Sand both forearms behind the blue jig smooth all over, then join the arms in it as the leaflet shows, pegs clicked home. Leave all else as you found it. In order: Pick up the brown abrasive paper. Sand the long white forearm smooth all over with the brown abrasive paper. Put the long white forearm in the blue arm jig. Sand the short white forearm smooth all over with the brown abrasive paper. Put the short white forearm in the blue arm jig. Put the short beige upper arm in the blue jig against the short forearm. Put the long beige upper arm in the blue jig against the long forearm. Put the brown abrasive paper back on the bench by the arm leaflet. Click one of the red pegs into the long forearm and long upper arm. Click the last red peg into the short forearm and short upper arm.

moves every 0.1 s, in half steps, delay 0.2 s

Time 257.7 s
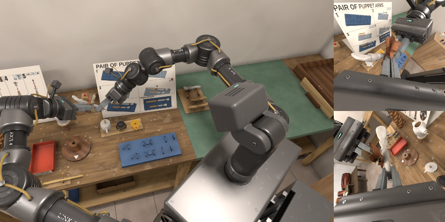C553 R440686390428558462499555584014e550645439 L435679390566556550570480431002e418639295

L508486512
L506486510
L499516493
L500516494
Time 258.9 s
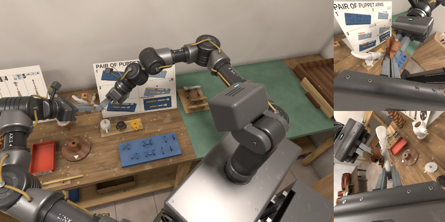C553 R441686390428558462499555584014e550645439 L435681389566556550570480431002e417641294

hold
hold
L502494493
L501486486498500501500
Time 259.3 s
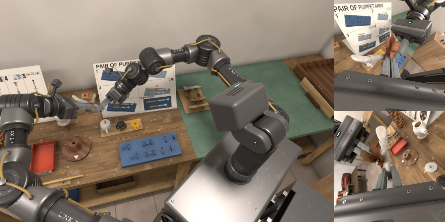C553 R441686390427557462499555584014e550645439 L436680390566557550570480431002e417641295

L486478483
L464474486
L445474495500502500500
L437474504499504498500
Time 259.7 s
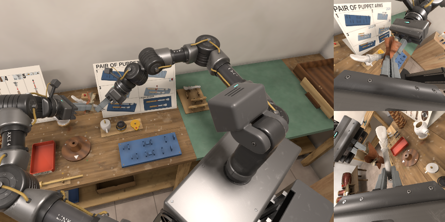C553 R441686390427557461498555584014e550645439 L434677387565557550570480431002e417638293

L442480513
L456486517
L478496514
L491502511
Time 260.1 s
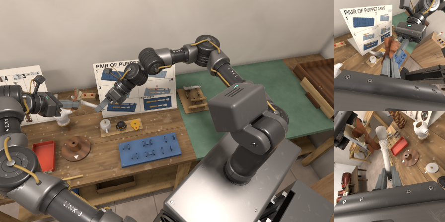C553 R441686390427557461498555584014e550645439 L423673388567557548568479430002e424629305

L500504506
hold
L501500502
hold
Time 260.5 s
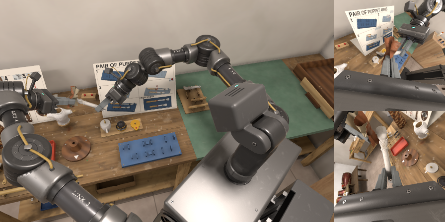C553 R441686390427557461498555584014e550645439 L421673390566557548569479430002e426629307

hold
hold
L501504502
L504506505503500500500
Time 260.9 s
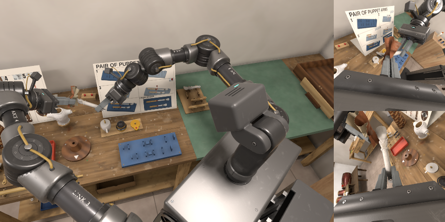C553 R441686390427557461498555584014e550645439 L421673390566557548569479430002e426630308

L507508508
L507506505
hold
L503502500
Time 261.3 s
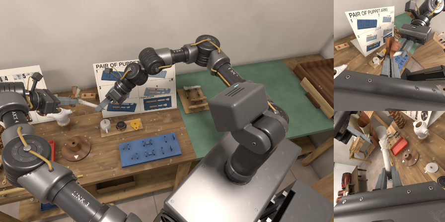C553 R441686390427557461499555584014e550645439 L422675391566557549569480430002e425631308

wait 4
L503500500
L507502499
L508504501
L494498500
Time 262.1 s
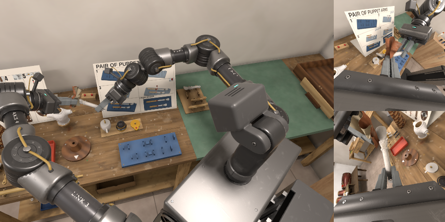C553 R441686390427557462499555584014e550645439 L422675391566557549569480430002e425631307

L482492500
L497498503
L520508504
L508504501
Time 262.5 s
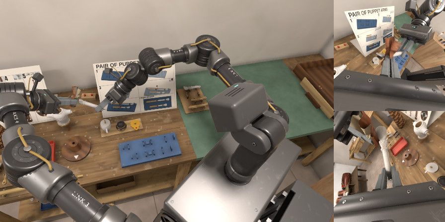C553 R440686390427557462499555584014e550645439 L421674391566557549569480430002e426631308

L485494498
L492498499
L517508504
L510504502
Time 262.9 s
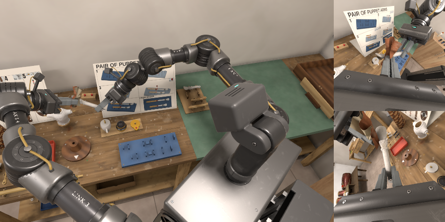C553 R440686390427557462499555584014e550645439 L421675391566556549569480430002e426631308

L486492499
L493496501
L517508504
L510504502
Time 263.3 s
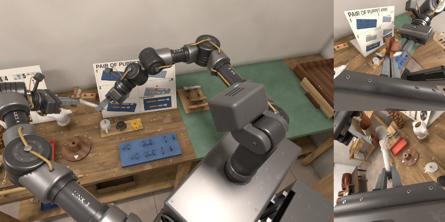C553 R441686390427557462499555584014e550645439 L421675391567557549569480430002e426631309

L486492499
L493496501
L517508504
L510504502
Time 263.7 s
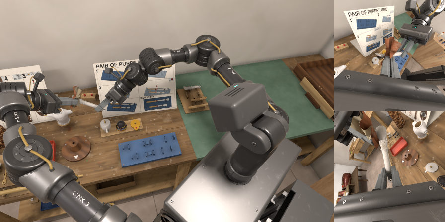C553 R440686390427557462499555584014e550645439 L421675391567557549569480430002e426631309

L486492499
L493498501
L515508502
L508504501
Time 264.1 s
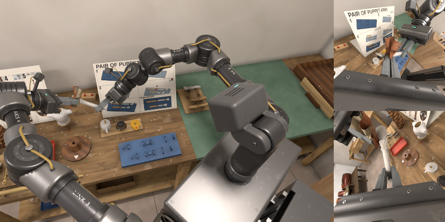C553 R440686390427557462499555584014e550645439 L421675391567557549568480430002e427631309

L486492499
L494498502
L518508503
L508504501
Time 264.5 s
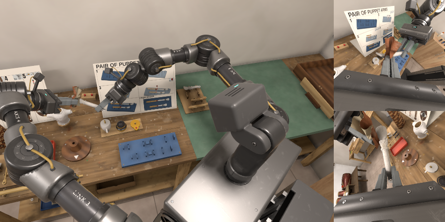C553 R440686390427557462499555584014e550645439 L421675391567556549568480430002e427631310

L486492499
L494496502
L517506504
L508504501
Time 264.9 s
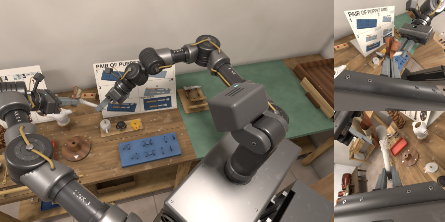C553 R440686390427557462499555584014e550645439 L421675391567556549568480430002e427631310

L486494499
L493498501
L517508504
L517506501
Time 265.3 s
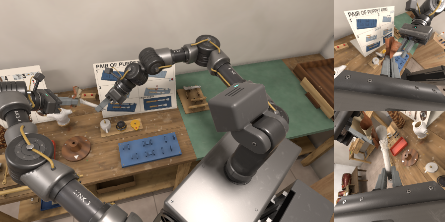C553 R440686390427557462499555584014e550645439 L421675392567556549568480430002e427631310

L500498497
hold
L496496501
L498498501
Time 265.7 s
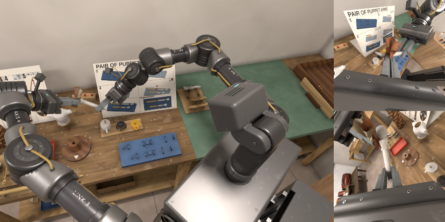C553 R441686390427557462499555584014e550645439 L422675391567557549569480430002e426631309

hold
hold
hold
hold
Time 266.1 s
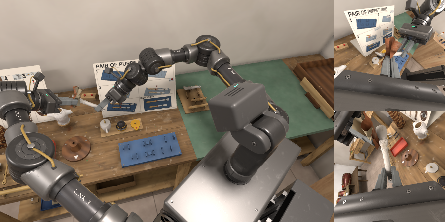C553 R440686390427557462499555584014e550645439 L422675391567557549568480430002e426631309

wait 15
L505500503
hold
L494494502500500500500
L484492500
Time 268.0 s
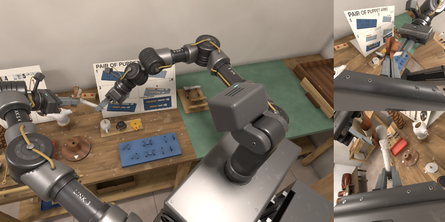C553 R441686390427557462499555584014e550645439 L423675392566557549569480430002e426631309

L500500503
L518508503
L506502500
L486492499
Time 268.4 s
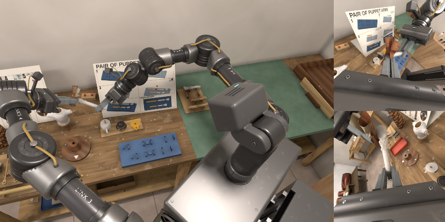C553 R441686390427557462500555584014e550645439 L423675392566557549569480430002e427631309

L498498501
L517508504
L506502500
L486494499
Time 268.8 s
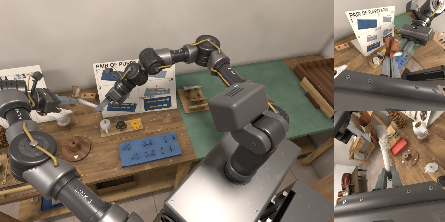C553 R441686390427557462500555584014e550645439 L422675392566557549569480430002e427631310

L497498500
L517508504
L507502502
L486494499
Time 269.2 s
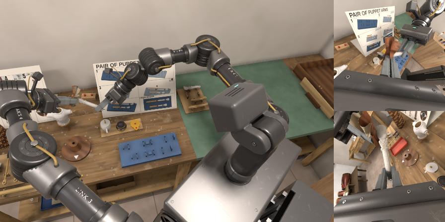C553 R441686390427557462500555584014e550645439 L422675392566557549569480430002e427631310

L496498501
L515508502
L508502501
L489494499
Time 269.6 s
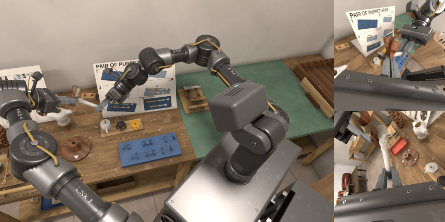C553 R441687390427557462500555584014e550645439 L422675392566557549569480430002e427631310

L497500503
L515508502
L506502500
L487494498
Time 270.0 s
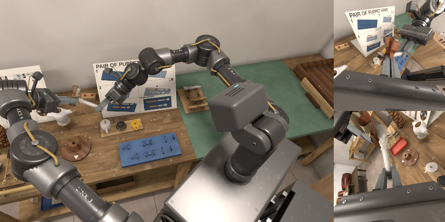C553 R441687390427557462500555584014e550645439 L422675392566557549569480430002e427631310

L497500500
L515508502
L506502500
L487494501
